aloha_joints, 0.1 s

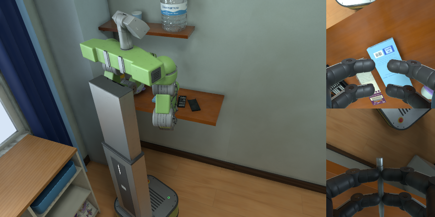R joints -33 -29 57 80 141 130 27, 361 18 969, 1 15 -99, -77 63 9, 1, tips 18 -9 129, 18 8 129, -18 9 129, -18 -8 130. L joints 10 -26 83 58 121 153 10, 455 241 1060, 0 -8 -100, 13 99 -8, 14, tips 18 15 130, 18 -15 131, -18 -15 130, -18 15 130. Torso joints 847. Base. Camera -700 -900 2093, 58 54 -61, 65 -76 -4
[0.170, -0.459, 1.442, 1.009, 2.105, 2.674, 0.183, 0.11, 0.018, 0.015, 0.130, 0.018, -0.015, 0.131, -0.018, -0.015, 0.130, -0.018, 0.015, 0.130, -0.567, -0.514, 1.003, 1.403, 2.455, 2.261, 0.475, 0.01, 0.018, -0.009, 0.129, 0.018, 0.008, 0.129, -0.018, 0.009, 0.129, -0.018, -0.008, 0.130, 0.847, 0.000, 0.000, 0.000]

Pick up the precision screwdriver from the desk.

[0.115, -0.446, 1.434, 1.006, 2.175, 2.666, 0.289, 0.11, 0.018, 0.015, 0.130, 0.018, -0.015, 0.131, -0.018, -0.015, 0.130, -0.018, 0.015, 0.130, -0.431, -0.688, 0.999, 1.625, 2.550, 2.296, 0.669, 0.00, 0.018, 0.001, 0.123, 0.018, -0.008, 0.119, -0.018, -0.009, 0.118, -0.018, 0.009, 0.118, 0.847, 0.000, 0.000, 0.000]
